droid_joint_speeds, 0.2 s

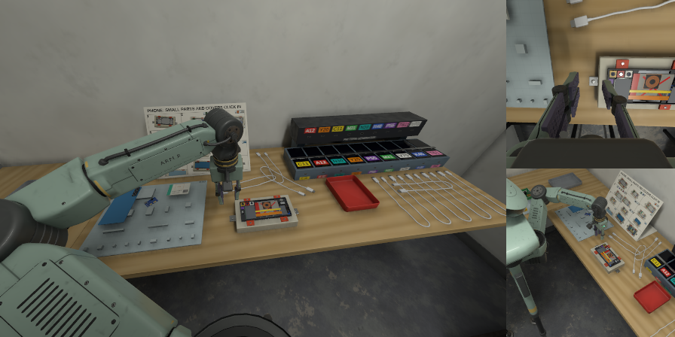R joints -64 105 74 121 -105 -94 -59, 642 11 99, 11 3 -99, 0 -100 -3, 36. Torso joints 596. Base. Camera 241 -12 518, 78 -11 -62, -14 -99 0

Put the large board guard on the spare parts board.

[0.36, 0.10, 0.08, 0.15, -0.03, 0.13, -0.50, 0.70, 0.005, 0.000, 0.000, 0.00]
